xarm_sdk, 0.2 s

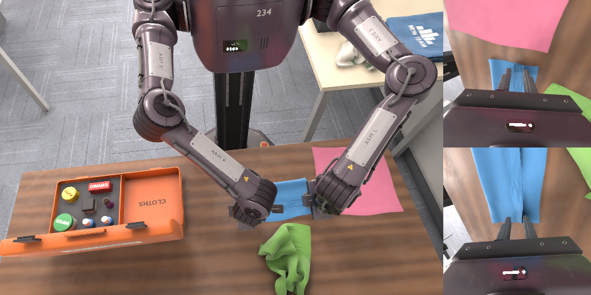R 467 -53 27, -34 0 -94, 94 0 -34, 26. L 466 165 27, -34 0 -94, 94 0 -34, 26. Base. Camera 770 -135 939, -50 5 -86, 12 99 -2
right.set_servo_cartesian([467.2, -52.8, 26.9, -159.8, 0.2, 89.9])
right.set_gripper_position(200)
left.set_servo_cartesian([465.6, 165.4, 27.4, -160.3, -0.2, 89.8])
left.set_gripper_position(199)
base.move(0.0, 0.0, 0.0)

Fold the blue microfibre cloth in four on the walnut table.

right.set_servo_cartesian([457.8, -50.5, 29.7, -166.3, 0.2, 89.9])
left.set_servo_cartesian([456.4, 162.9, 30.1, -167.3, 0.0, 89.8])
